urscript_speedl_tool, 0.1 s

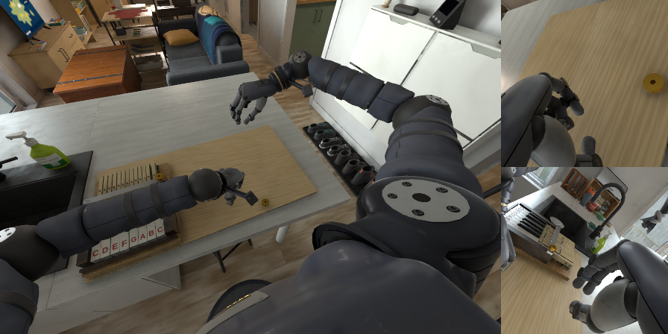R -25 364 471, -41 90 -13, -86 -43 -28, 14, tips 15 32 124, 24 61 125, 6 61 126, -10 40 66, -21 39 59. L -47 536 308, 0 100 -1, -35 -1 -94, 16, tips 17 -25 106, 17 -69 108, 7 -43 74, -10 -40 66, -21 -39 60. Base. Camera 1497, 0 79 62, 100 0 0

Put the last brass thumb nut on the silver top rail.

speedl(in_tool([0.000, 0.000, 0.000, 0.00, 0.00, 0.00]), a=5) # right
rq_move(217) # right
set_thumb([0.000, 0.000, 0.000]) # right
set_index([0.000, 0.000, 0.000]) # right
set_middle([0.000, 0.000, 0.000]) # right
set_ring([0.000, 0.000, 0.000]) # right
set_little([0.000, 0.000, 0.000]) # right
speedl(in_tool([0.217, -0.044, 0.057, 0.03, -0.01, -0.05]), a=5) # left
rq_move(211) # left
set_thumb([0.000, 0.000, 0.000]) # left
set_index([0.000, 0.000, 0.000]) # left
set_middle([0.000, 0.000, 0.000]) # left
set_ring([0.000, 0.000, 0.000]) # left
set_little([0.000, 0.000, 0.000]) # left
set_base([0.000, 0.000, 0.00])
